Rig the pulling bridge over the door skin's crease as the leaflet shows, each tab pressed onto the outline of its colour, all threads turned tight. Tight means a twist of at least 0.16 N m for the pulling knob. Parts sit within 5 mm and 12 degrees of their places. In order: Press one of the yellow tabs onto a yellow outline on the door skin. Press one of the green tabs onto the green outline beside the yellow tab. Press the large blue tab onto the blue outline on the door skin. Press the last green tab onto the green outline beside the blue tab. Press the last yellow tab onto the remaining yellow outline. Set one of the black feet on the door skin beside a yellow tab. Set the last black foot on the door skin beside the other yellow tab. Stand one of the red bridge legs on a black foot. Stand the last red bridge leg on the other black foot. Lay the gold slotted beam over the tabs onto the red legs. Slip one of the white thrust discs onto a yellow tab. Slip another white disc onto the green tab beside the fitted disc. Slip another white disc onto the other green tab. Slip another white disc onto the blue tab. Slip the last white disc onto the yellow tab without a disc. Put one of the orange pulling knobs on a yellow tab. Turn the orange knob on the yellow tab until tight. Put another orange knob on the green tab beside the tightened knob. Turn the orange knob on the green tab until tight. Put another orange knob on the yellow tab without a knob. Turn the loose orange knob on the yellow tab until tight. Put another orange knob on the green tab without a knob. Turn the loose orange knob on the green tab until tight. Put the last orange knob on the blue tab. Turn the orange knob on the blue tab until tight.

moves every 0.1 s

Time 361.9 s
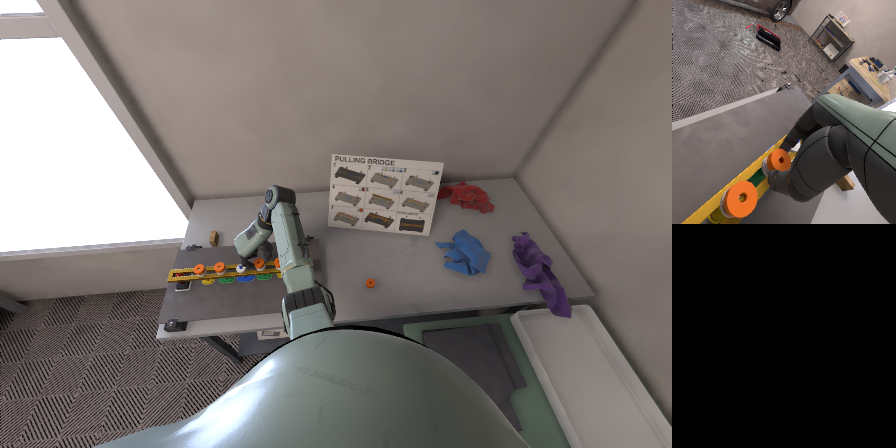C553 R439705370499600501411500455014t520533648i521579650m508552587r487549577e489648306 E510553

R501499500500522500500m500500496r500500497
R501500500500532500500i502483495m500500496r500500497
R501500499500539500500m500500496r500500497
R501500499500540500500m500500496r500501497
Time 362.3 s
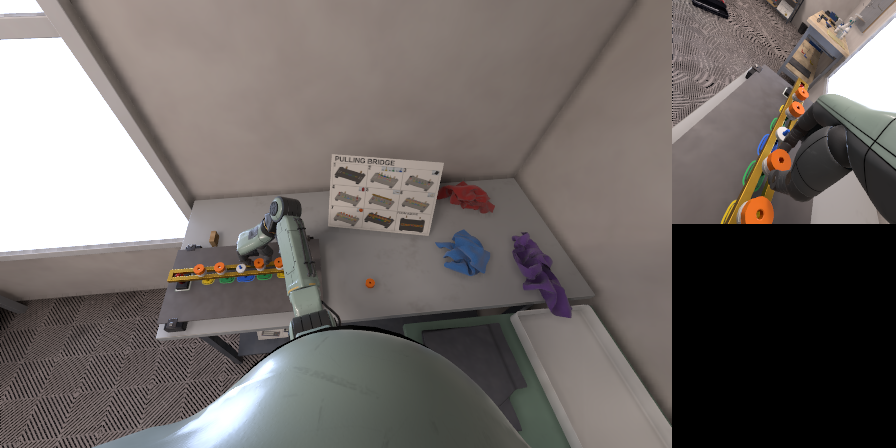C553 R440705370500600500400500499013t519533648i520579650m508552582r487549573e493656293 E510553

R500500500500538500500
R500500500501536500500m500500497r500501497
R500500499501534500500
R500500499501532500500m500501497r500501497
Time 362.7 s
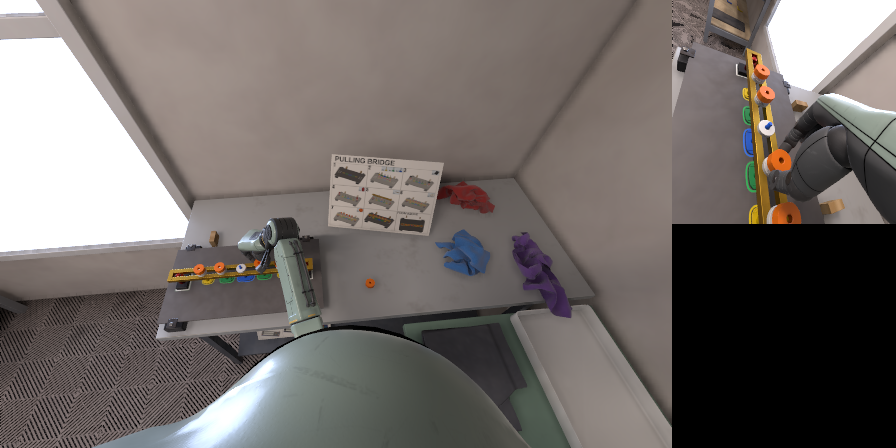C553 R440705370500600499415500553013t519533648i520579650m508553578r487550569e495662279 E510553

R500500499501531500500
R500500499501531500500
R500500500501531499500m500501499r500501499
R500500500500530499500
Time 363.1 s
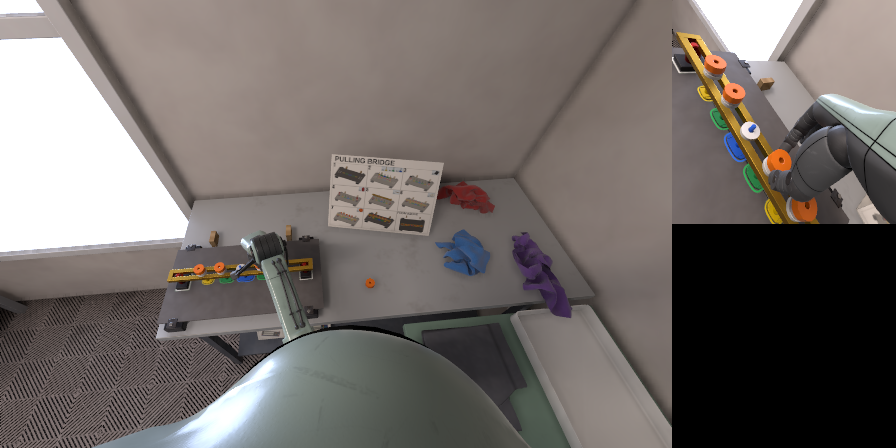C553 R440705370499600500445500583014t519533648i520579650m508554576r487551568e495665270 E510553

R500500500500529500500
R500500500501529500500
R500500499500530499500
R499500499500531499500
